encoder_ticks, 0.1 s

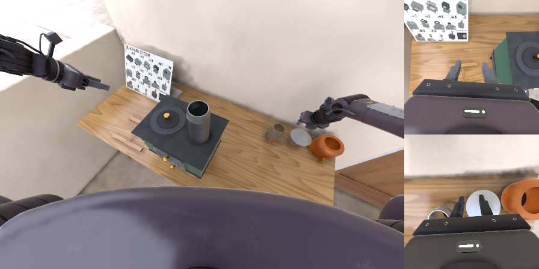R joints 90 64 -124 71 -37 -3 -56, 569 -534 140, 37 -16 -91, -39 -92 0, 34. L joints 113 87 -101 98 -65 17 73, 536 415 399, 51 -35 -79, -55 -83 1, 50. Torso joints 720. Base. Camera 122 3 754, 50 2 -87, 4 -100 0
3072,2779,638,2859,1623,2012,1416,34,3328,3041,897,3159,1310,2237,2877,50,720,0,0,2048

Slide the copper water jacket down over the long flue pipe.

3073,2785,637,2862,1626,2013,1413,34,3332,3046,900,3171,1306,2233,2882,50,720,-8,-11,2047
